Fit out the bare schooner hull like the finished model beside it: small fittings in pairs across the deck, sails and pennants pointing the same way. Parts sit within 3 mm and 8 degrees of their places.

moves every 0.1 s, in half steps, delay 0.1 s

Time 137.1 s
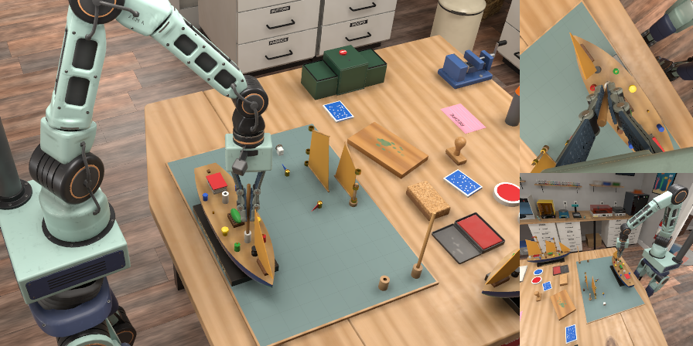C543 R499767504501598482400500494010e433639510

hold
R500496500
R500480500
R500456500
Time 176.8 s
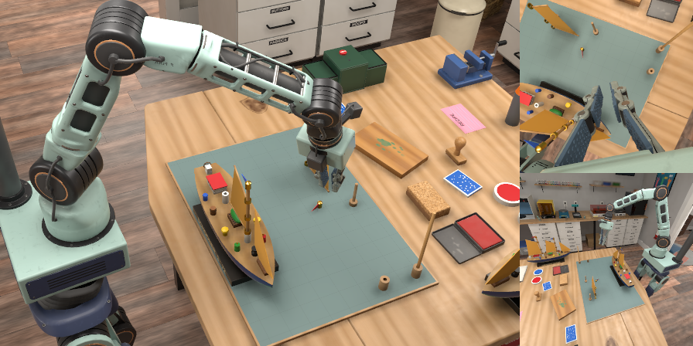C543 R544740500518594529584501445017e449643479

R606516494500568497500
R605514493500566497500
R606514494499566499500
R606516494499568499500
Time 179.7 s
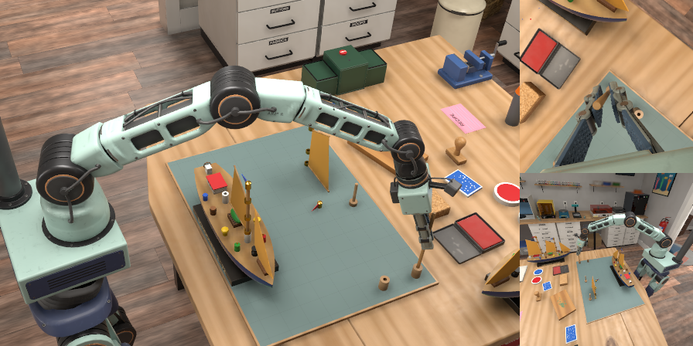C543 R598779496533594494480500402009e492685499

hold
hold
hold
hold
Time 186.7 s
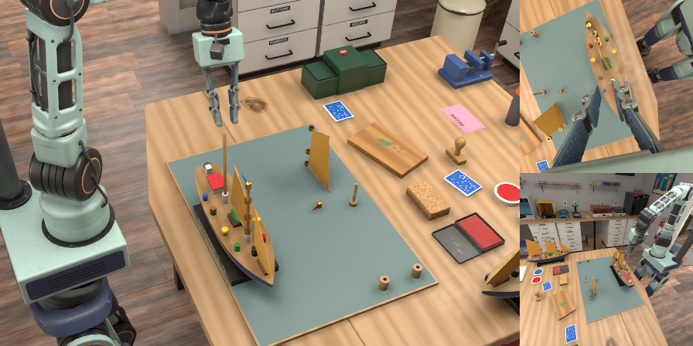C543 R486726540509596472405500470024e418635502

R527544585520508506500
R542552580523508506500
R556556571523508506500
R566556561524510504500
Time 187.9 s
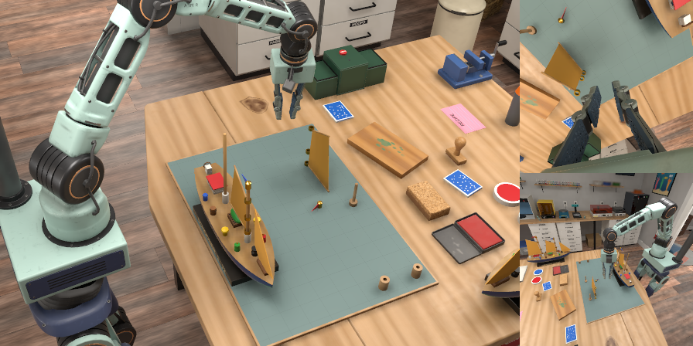C543 R524757581496598519401498488023e452657533

R565546537520508500500
R552540530516508499500
R531532520511504497500
R515524507507502499500
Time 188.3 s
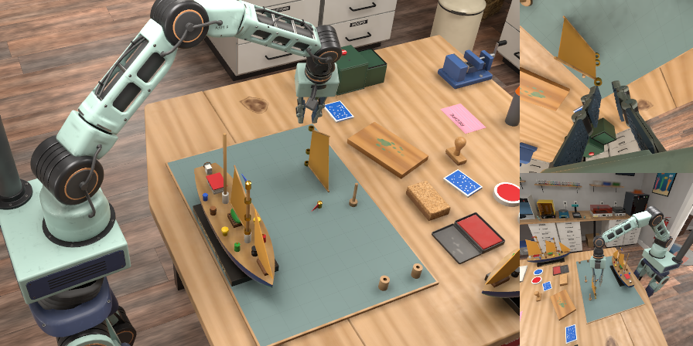C543 R538767589497594533400499494023e465668534

R507512501
hold
hold
hold
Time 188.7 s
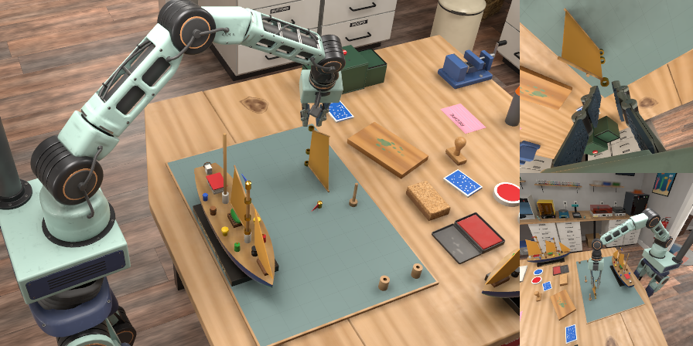C543 R540771590497593536400499495023e468670534

R500516500
R500532500
R500536500499502501500
R500526500
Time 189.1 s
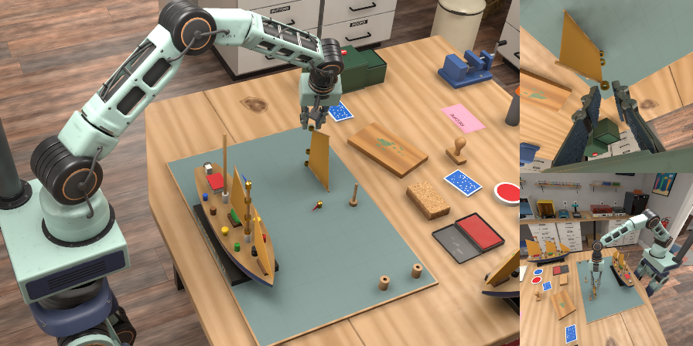C543 R540774590497593536400499495023e468671535

R500514500
hold
hold
R500500500500500500477
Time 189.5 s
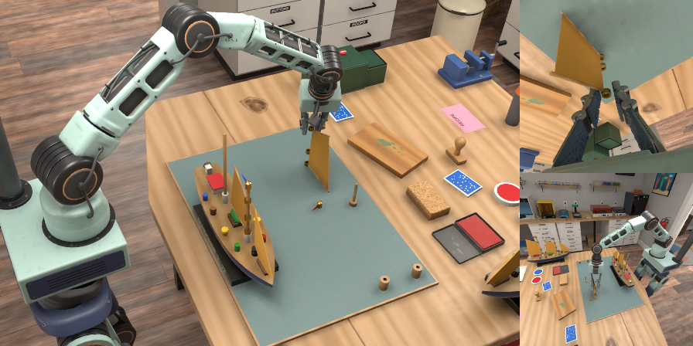C543 R540778590497593535400499495023e469673535

hold
hold
hold
hold
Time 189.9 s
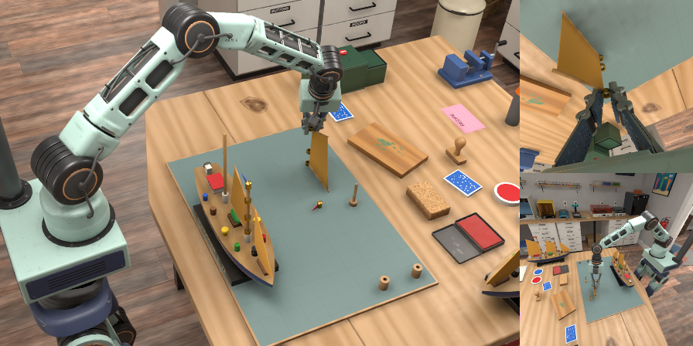C543 R540778590497593535400499495014e469673535

hold
hold
hold
R497484497500496500500
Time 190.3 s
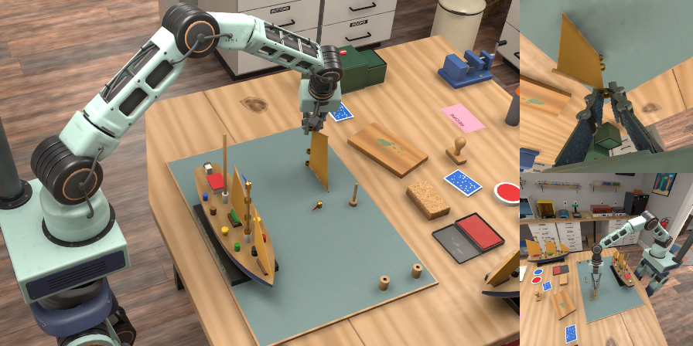C543 R540778590497593535400499495013e469673535

R493468493500488500500
R480452480500470500500
R468446470500450500500
R462442461500438500500
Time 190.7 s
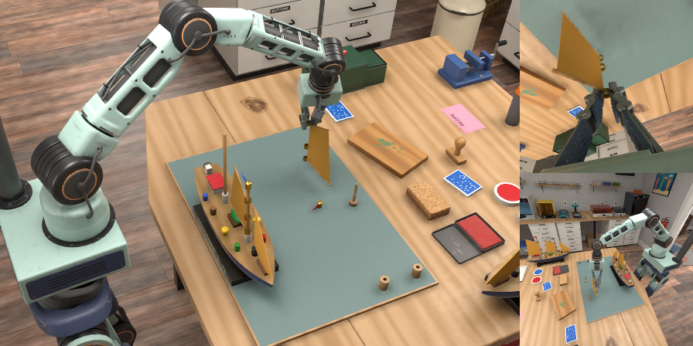C543 R537770587492593535402499479013e468670533

R458440460499434501500
R458442460499434501500
R458442460499432501500
R459442459499434501500
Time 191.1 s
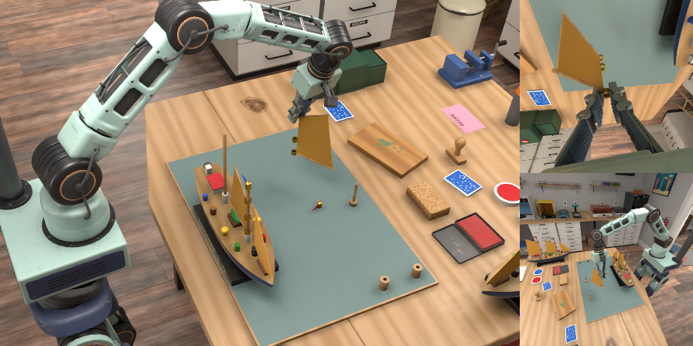C543 R528757579477594527424500435013e467665527

R459440459499434501500
R459442459499434501500
R459442459500434500500
R459442459500432500500
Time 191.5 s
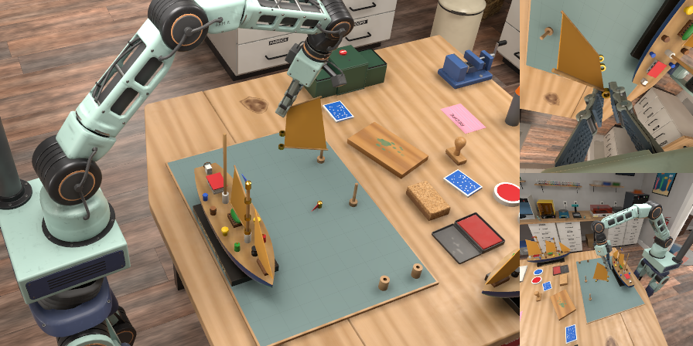C543 R520744570468594512464500407013e465661524

R458440460499432501500
R458442460499434501500
R459442459499434501500
R459440459499434501500
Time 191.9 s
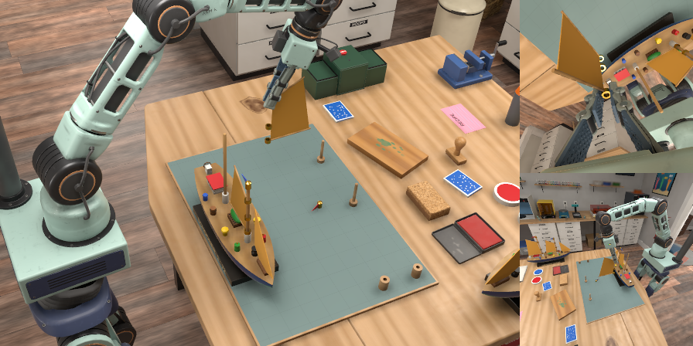C543 R510731561466594496514500401013e459655521

R461440460499434501500
R459442461500434500500
R461442460500434500500
R461442460497434500500
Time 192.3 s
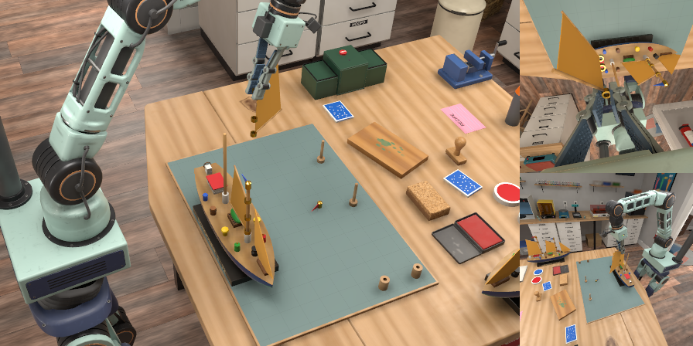C543 R502718552473594480560501420013e450647516

R462442461497434500500
R462442461499434501500
R461442460500436503500
R462448461500438500500
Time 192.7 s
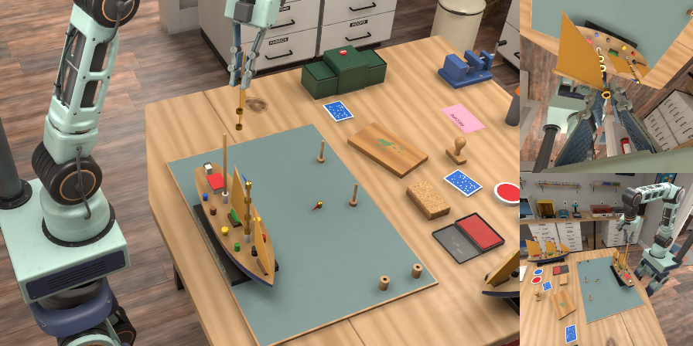C543 R493705543486594469591500459013e437640509

R465458464500442500500
R473480473499454501500
R485502481499468501500
R492516491499484501500
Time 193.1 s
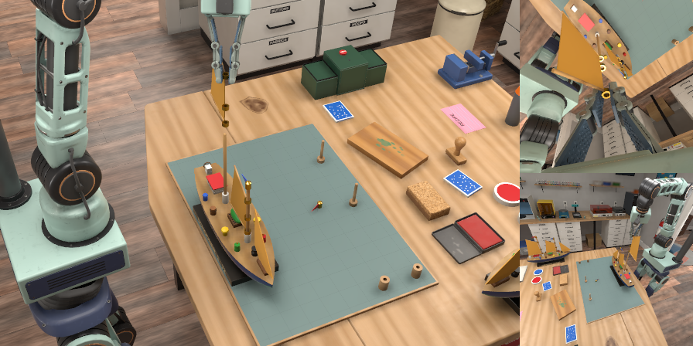C543 R486699536499594466600500498013e423636500

R497520497
R500512500
R501506501501500501500
hold
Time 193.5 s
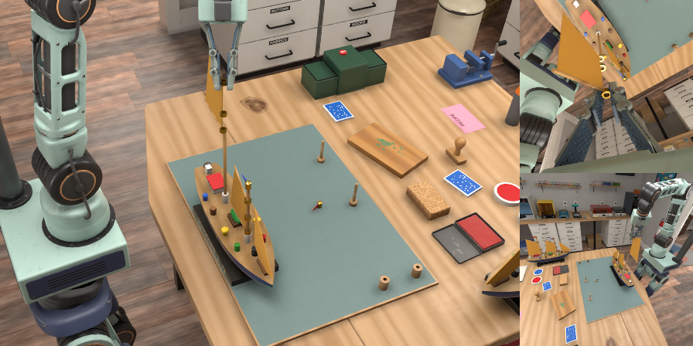C543 R485702535500594466600500502013e421635499

hold
R500502500500498497500
R500506500501496496500
R499506499
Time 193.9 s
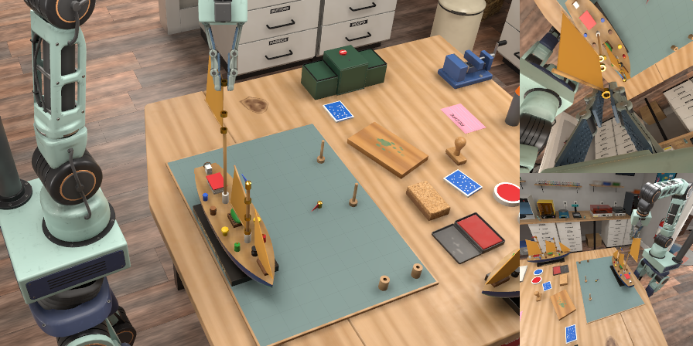C543 R486702535502594466600500503013e421635499

R500506500501498499500
R501508501
R500508500
R500508500
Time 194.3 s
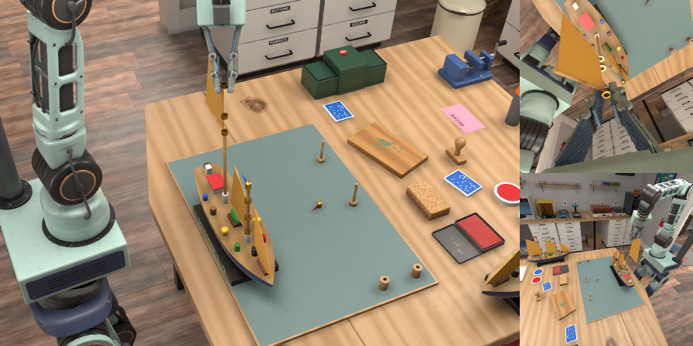C543 R486704535503594467600498505013e419635498

R500506500
R500504500
hold
hold
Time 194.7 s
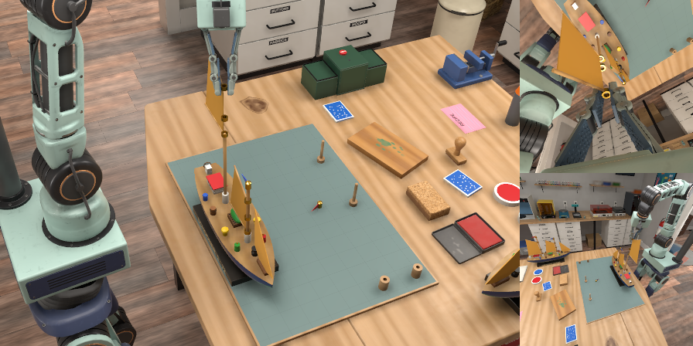C543 R486705535503594467600498505013e419635498

R500516500
R500534500
R500546500
R500552500
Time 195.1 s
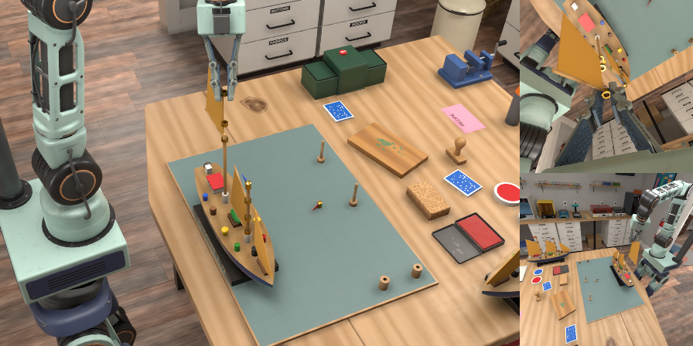C543 R486710535503594467600499505013e420635498

R500554500
R500552500
R499552501
R499552501
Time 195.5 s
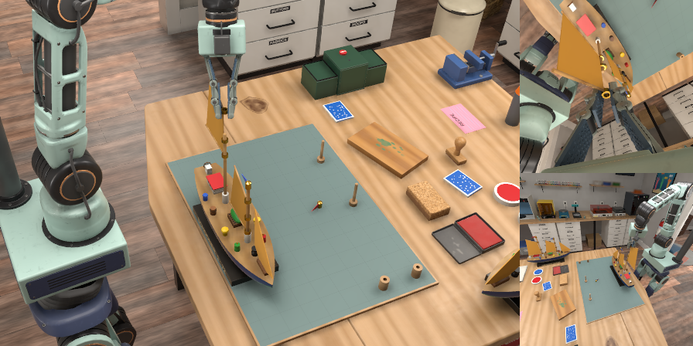C543 R486722535503594467600499504013e421635499

R500554500
R500552500
R500552500
R500552500
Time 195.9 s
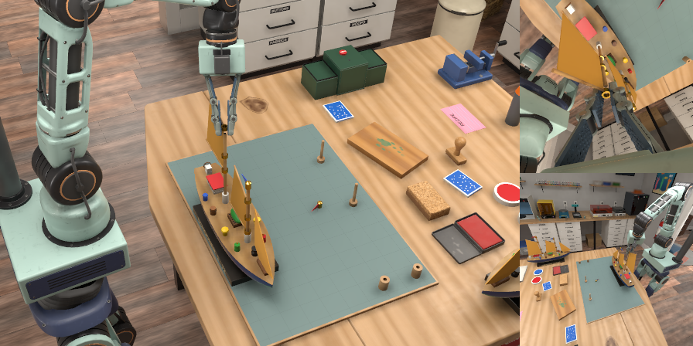C543 R485733535503594467600499504013e424636501

R500554500
R500550500
R500542500
R500534500
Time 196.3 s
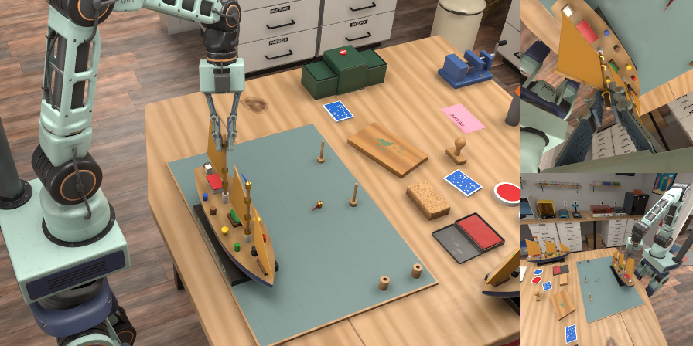C543 R485745535503594467600499504013e428637504

R500528500
R500522500
hold
R500502500
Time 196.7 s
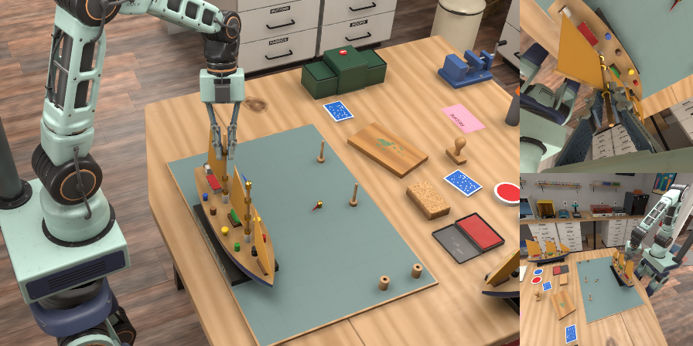C543 R485750535503594467600498504013e430638506

hold
hold
R500500500
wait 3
R500500500500500500510
R500500500500500500509
hold
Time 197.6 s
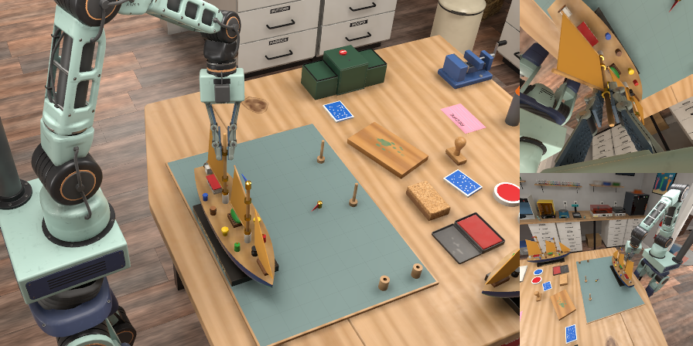C543 R485750535503594467600498504014e430638506

hold
R500492500
R500474500
R500450500
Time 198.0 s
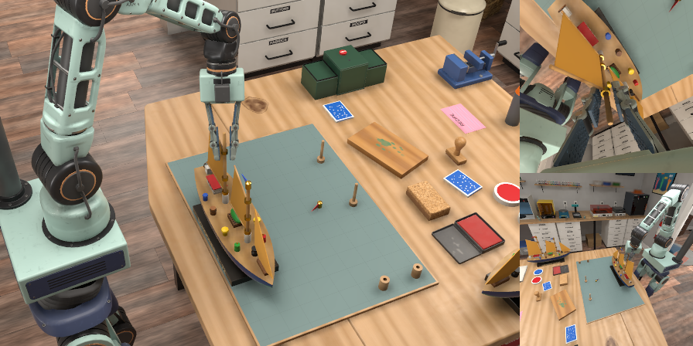C543 R485750535503594467600498504022e430638505

R500424500
R503410500500502500500
R508412503503506500500
R521436504510512502500
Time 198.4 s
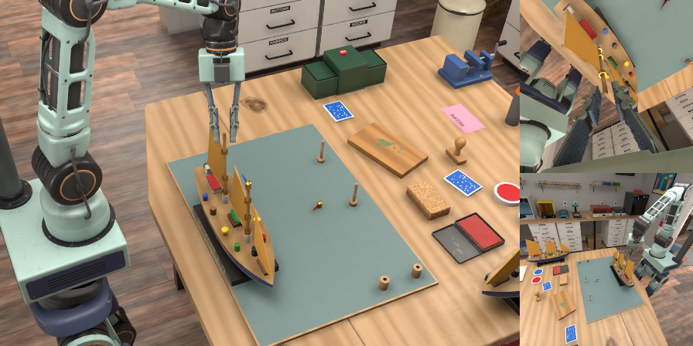C543 R486735535503594467600498504022e424636501

R541474510521524502500
R558514516531534500500
R572544522537540498500
R578560522535544493500
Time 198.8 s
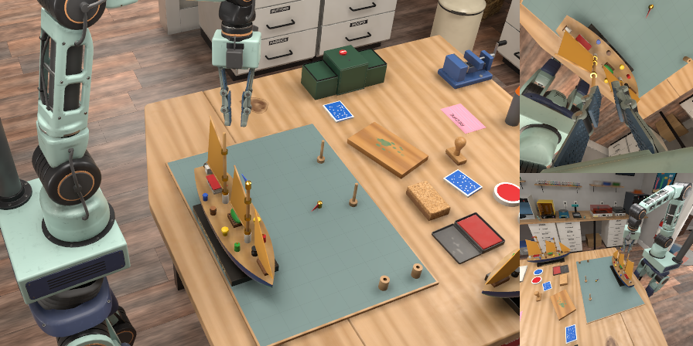C543 R494728538499598482599499487022e426636500

R582566521531546489500
R583570522527546488500
R582570521523546489500
R580570522519546487500
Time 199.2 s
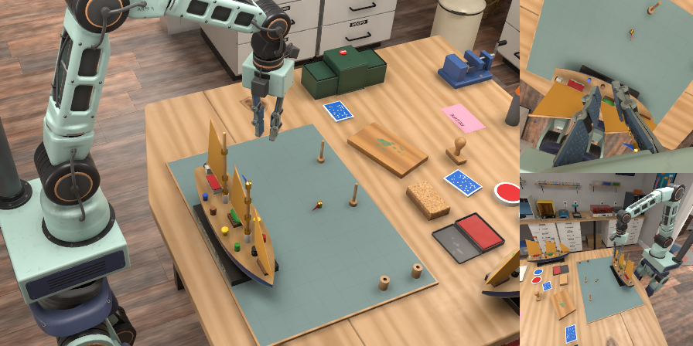C543 R511741542503600505589500455022e436639502

R578572519517544486500
R573576521514542486500
R568580518511538486500
R562586518510536485500
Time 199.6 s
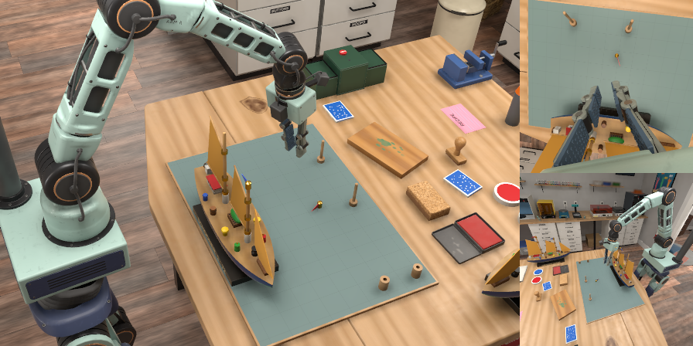C543 R528757546514598514569501428022e448644507

R552592516509532486500
R544596513507526490500
R535600510506520492500
R525598506503514492500
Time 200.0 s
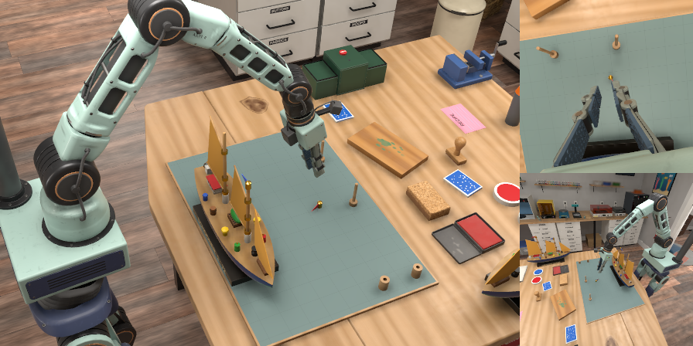C543 R540777549526595515550500414022e460653514

R513584504501508496500
R506566503500504497500
R501544501
R499524501501500499500
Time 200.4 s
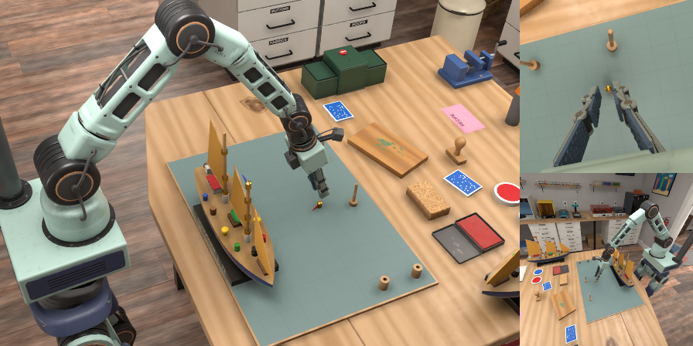C543 R544795550530594514543500410022e469662520

hold
hold
hold
hold
